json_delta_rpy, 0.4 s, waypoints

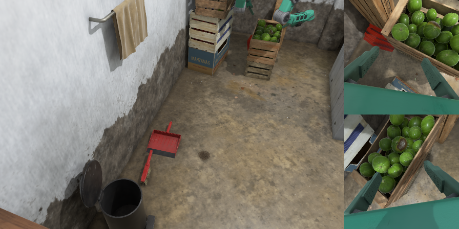R 249 -212 549, 44 55 -71, 70 -71 -12, 104. L 426 161 583, 33 -46 -82, -94 -27 -22, 104. Base. Camera -2406 -68 1758, 66 27 -70, 36 -93 -1

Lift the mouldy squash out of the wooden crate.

{"right": {"position": {"x": 60.1, "y": 80.7, "z": -27.5}, "rotation": {"roll": -6.5, "pitch": -4.8, "yaw": -1.2}}, "left": {"position": {"x": 0.0, "y": -0.2, "z": 0.1}}}
